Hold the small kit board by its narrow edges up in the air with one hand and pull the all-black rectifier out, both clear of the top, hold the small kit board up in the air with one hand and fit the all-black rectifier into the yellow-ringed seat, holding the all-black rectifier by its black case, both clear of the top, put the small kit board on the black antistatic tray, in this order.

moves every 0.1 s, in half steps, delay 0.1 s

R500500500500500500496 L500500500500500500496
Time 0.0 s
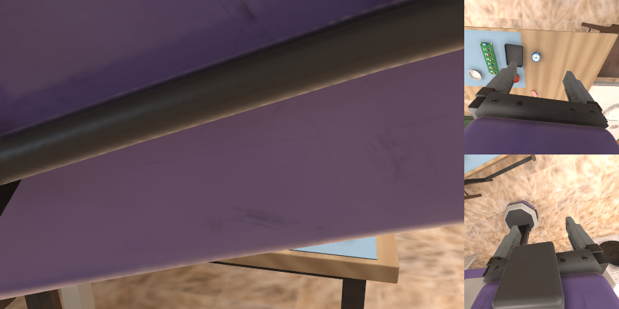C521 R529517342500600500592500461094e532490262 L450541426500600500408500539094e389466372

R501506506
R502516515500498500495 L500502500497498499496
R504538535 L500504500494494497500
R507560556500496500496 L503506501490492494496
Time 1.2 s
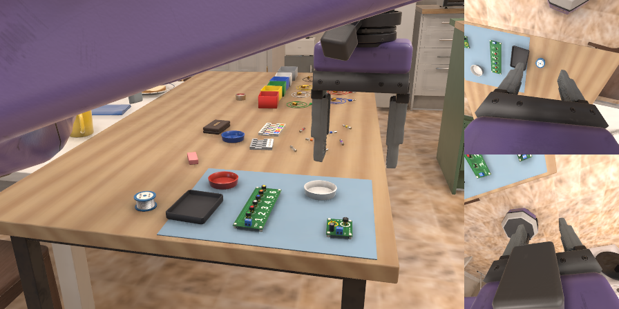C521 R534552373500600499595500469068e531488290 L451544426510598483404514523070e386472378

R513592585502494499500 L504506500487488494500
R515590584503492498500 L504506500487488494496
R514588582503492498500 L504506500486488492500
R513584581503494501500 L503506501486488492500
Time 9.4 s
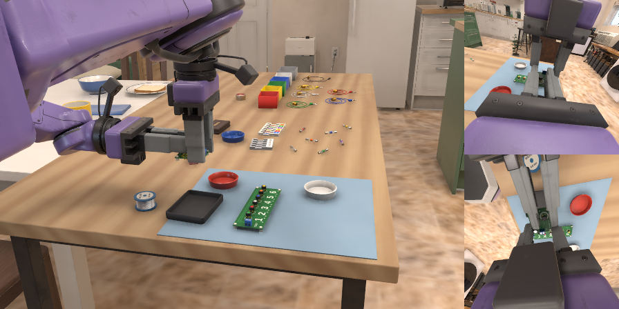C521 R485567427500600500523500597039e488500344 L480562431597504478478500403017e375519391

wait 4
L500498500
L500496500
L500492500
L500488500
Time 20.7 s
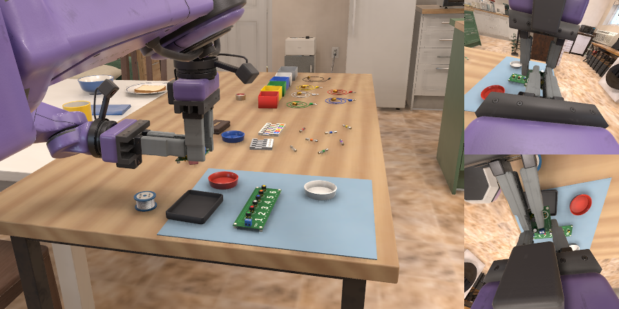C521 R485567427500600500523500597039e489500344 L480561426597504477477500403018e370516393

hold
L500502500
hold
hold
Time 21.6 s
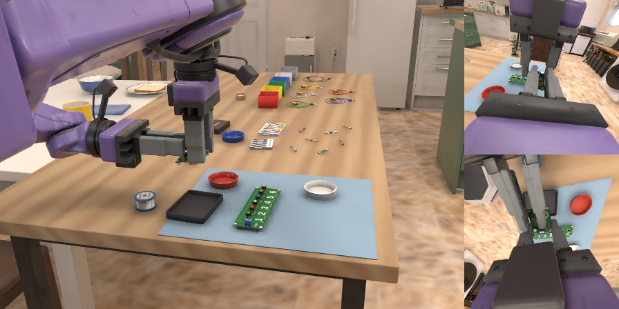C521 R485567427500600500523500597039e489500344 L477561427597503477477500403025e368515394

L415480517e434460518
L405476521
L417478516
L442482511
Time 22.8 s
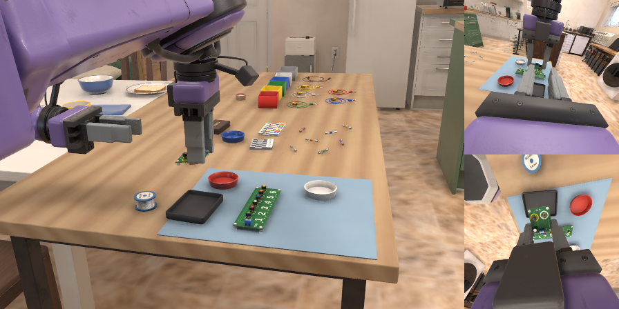C521 R484570427498600500525500597039e489501344 L458556431597503477477500403030e352507397

R496572500502516520500
R496582500502516520500
R497578499503514517500
R497562499503510510500
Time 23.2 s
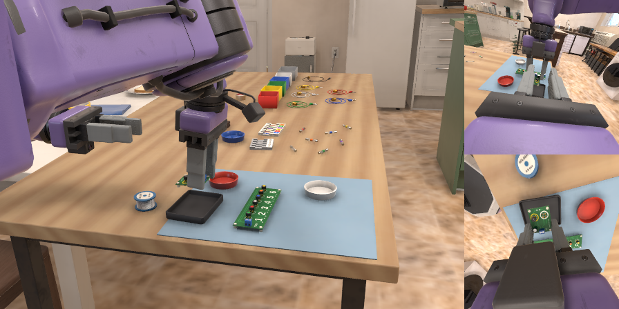C521 R484582427487599502533502594039e489510344 L458556431597503477477500403030e352507397

R499548498
R497534499
R500524500
R500516500
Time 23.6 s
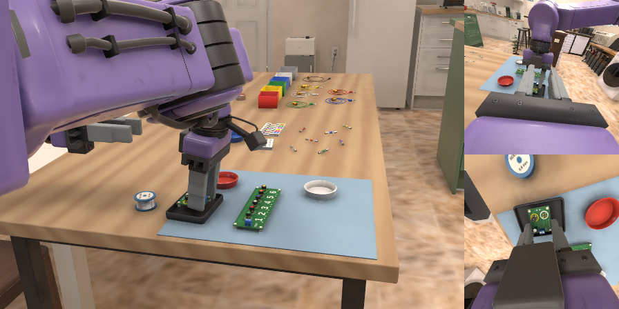C521 R484590427485599503535502594039e488514344 L458556431597503477477500403030e352507397

hold
R500504500
hold
hold
hold
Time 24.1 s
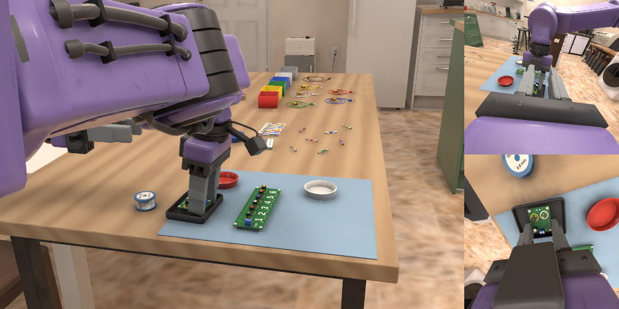C521 R484591427485599503535502594039e487515344 L458556431597503477477500403030e352507397

R500502500500500500511
hold
hold
hold
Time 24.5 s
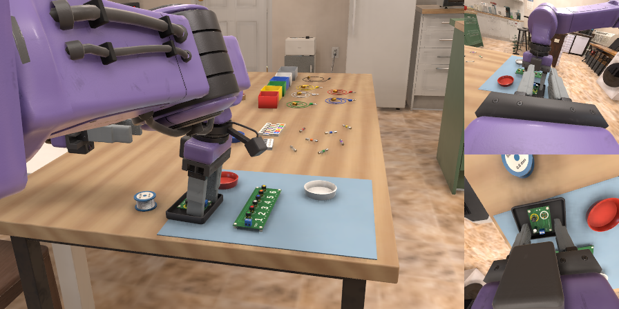C521 R484591427485599503535502594050e487515344 L458556431597503477477500403030e352507397

R500496500
R500490500
R500478500500500500503
R500464500
R500446500500500500505
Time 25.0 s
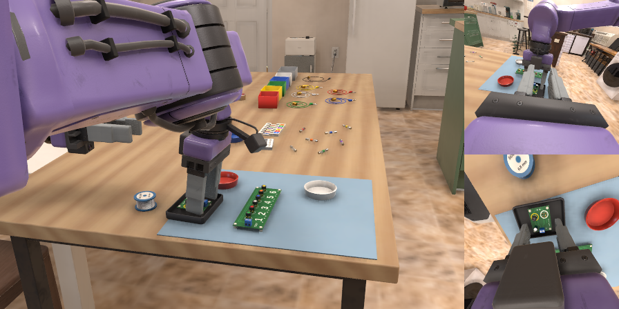C521 R484588427485599504535502594053e489513344 L458556431597503477477500403030e352507397

R499432498
R499418498
R500412500
R500420500
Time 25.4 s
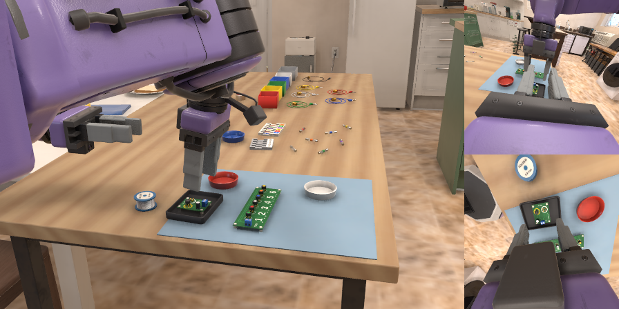C521 R484574427485599504535502594058e493505342 L458556431597503477477500403030e352507397

R500440500
R499464498498500501503
hold
hold
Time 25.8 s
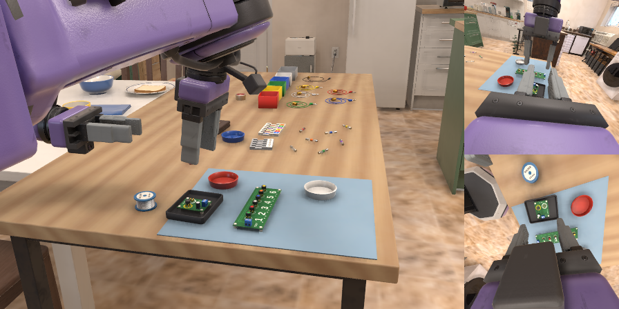C521 R484566427485599503535502594061e494501342 L458556431597503477477500403030e352507397

hold
hold
hold
hold
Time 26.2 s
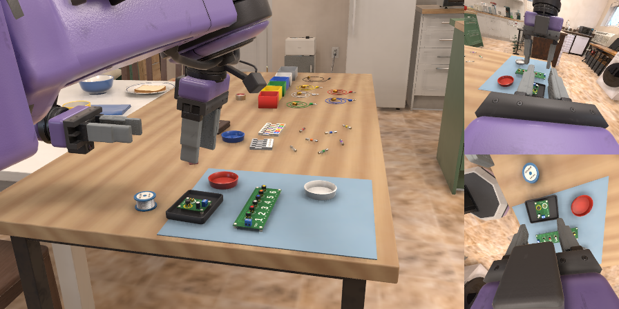C521 R484566427485599503535502594061e494501342 L458556431597503477477500403030e352507397

hold
hold
hold
hold
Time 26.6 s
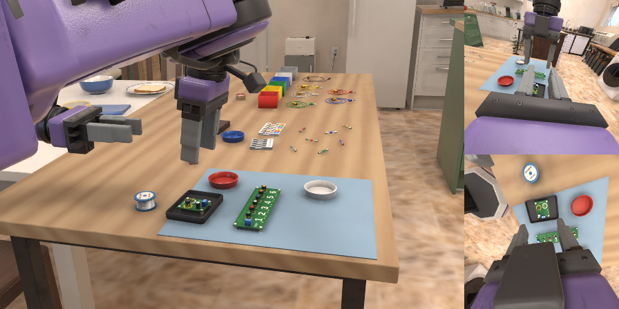C521 R484566427485599503535502594061e494501342 L458556431597503477477500403030e352507397

done
